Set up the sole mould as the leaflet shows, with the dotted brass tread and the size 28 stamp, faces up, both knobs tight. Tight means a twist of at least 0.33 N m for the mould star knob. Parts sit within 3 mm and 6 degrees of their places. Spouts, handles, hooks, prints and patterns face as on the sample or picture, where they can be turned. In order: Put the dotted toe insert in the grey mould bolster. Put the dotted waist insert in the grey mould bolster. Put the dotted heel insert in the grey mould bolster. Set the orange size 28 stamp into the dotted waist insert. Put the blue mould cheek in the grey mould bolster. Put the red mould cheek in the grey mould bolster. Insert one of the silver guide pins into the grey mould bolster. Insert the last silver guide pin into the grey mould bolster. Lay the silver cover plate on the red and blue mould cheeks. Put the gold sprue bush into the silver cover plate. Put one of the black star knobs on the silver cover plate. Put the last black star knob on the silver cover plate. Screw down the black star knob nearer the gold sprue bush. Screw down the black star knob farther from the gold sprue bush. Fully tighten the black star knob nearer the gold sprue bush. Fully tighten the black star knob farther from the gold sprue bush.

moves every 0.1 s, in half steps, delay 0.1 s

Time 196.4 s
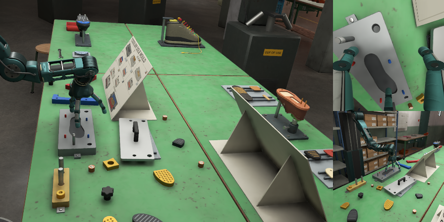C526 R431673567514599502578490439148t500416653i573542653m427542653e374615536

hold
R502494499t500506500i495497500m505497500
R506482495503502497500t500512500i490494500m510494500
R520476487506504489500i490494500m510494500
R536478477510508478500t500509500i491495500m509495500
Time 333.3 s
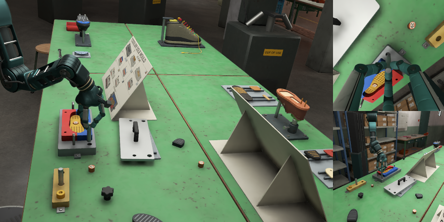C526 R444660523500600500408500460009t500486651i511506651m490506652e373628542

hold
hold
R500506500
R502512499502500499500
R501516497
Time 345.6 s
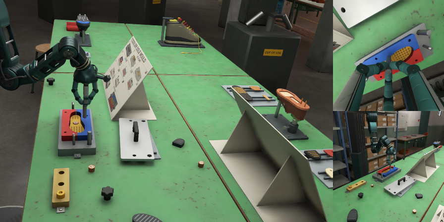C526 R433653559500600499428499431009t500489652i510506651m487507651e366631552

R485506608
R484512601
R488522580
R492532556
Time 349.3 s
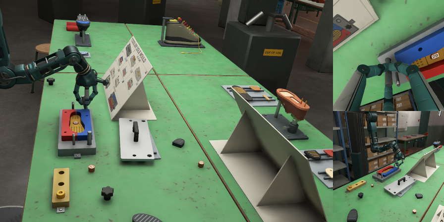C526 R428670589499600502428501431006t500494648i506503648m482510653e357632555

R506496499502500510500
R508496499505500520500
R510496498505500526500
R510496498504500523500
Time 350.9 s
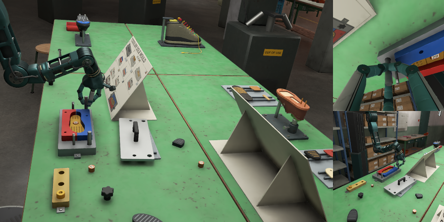C526 R430670589479598505429489431006t500493649i506503649m482510653e368630558

hold
R498512501
R498514501
R498516501
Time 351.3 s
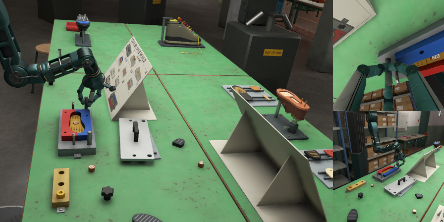C526 R430670589479598505429489431006t500493649i506503649m482510653e368630558

R498518501
R496520502
hold
hold
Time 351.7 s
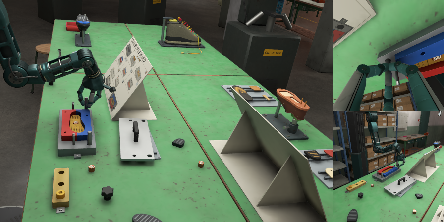C526 R430671589479598505429489431006t500493649i506503649m482510653e368630558

hold
R497506499
R497500499t500514491i481489486m527484483
R498498501t500505497i493496496m510494496
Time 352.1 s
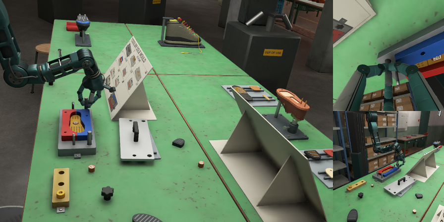C526 R430671589479598505429488431006t500493649i506503649m482510653e368630558

R498498501t500499500i501500500m499500500
R498494501t500499500
R498490501499500498500t500498500i502501500m499501500
R498488501498500496500t500498499m499501499
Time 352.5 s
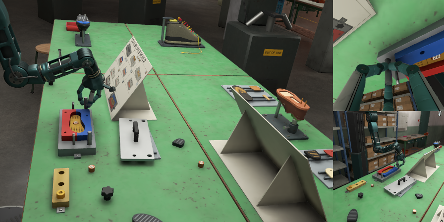C526 R430671589479598505429488431011t500491650i507504649m480512654e368630558

R496486502497500493500t500493500i507504500m496502499
R495484502497500488500t500491502i510506502m497502499
R492484501497500484500t500491503i511506503m499500500
R492484501496500482500t500494503i507504503m502499500
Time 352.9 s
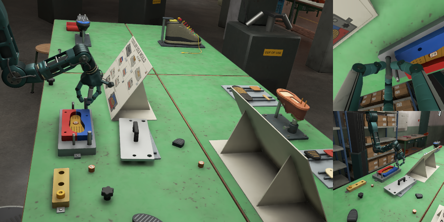C526 R429667589486599503428492431023t500483650i514508650m477513653e366631558

R493486503496500482500t500496502m504498500
R493490503495500485500
R495492502497500488500
R498496501499500494500t500499500
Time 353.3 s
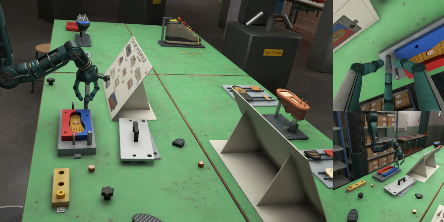C526 R428665590498600500428499431027t500479653i519511652m480511653e359632556

hold
hold
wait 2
Rt500505500i496498500m505497500
hold
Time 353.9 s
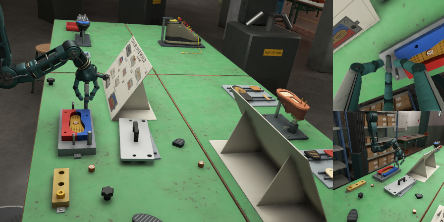C526 R428664590500600500428500431028t500478653i519511652m481511653e358632556

Rt500505500i496498500
Rt500506500i496497500m505497500
Rt500505500i496498500m505497500
Rt500505500i496497500m503498500
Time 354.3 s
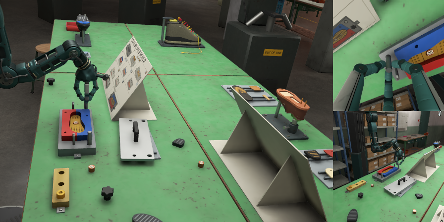C526 R428664590500600500428500431015t500485653i515508653m486508653e358632556

Rt500506500i495497500m500500499
R500500500t500506497i493496496m509495495
Rt500516491i481489487m522487486
Rt500521486i474485480m529483479
R500502500m528484480
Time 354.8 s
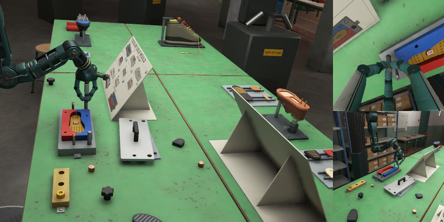C526 R428664590500600500428500431010t500488652i512507652m488507653e358632556

R500504500i475486482
R499508498t500519488m527485481
R499512498t500521487i474485480m528484479
R499518498t500523485i471484477m531482476
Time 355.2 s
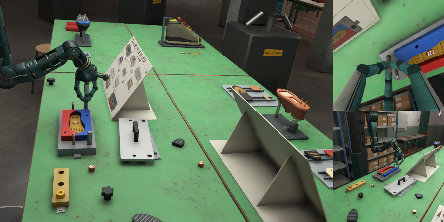C526 R428665590500600501428501431009t500489652i511507652m488507652e358632556

R498522501t500526483i469482474m534481473
R497526499t500527482i467482472m535480471
R499528498
R499526498
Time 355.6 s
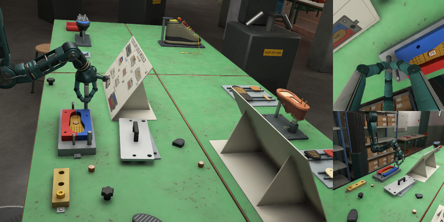C526 R428666590501600501428501431008t500489652i511506651m488507652e357632556

R499526498
R497524499
R497522499
R497524497
